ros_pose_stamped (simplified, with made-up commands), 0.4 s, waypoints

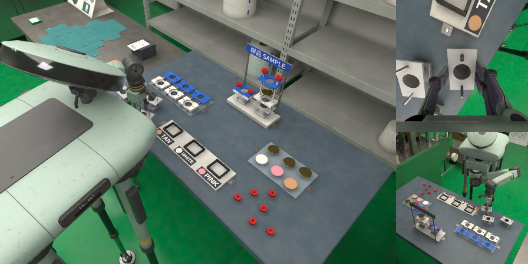R 470 190 57, 0 0 -100, -98 -19 0, 53. Base. Camera -110 -538 899, 55 40 -73, 59 -81 0
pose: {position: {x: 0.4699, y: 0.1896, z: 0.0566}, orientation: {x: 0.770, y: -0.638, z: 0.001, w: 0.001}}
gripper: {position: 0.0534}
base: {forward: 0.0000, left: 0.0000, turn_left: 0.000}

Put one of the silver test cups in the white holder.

pose: {position: {x: 0.4691, y: 0.1872, z: 0.0656}, orientation: {x: 0.770, y: -0.638, z: 0.001, w: 0.001}}
gripper: {position: 0.0485}
